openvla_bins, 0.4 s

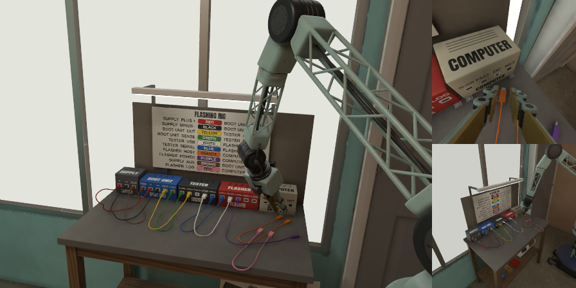R 264 272 1373, 40 70 59, 65 23 -72, 26. Camera 694, 4 -96 -28

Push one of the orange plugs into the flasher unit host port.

127 145 133 129 129 128 38
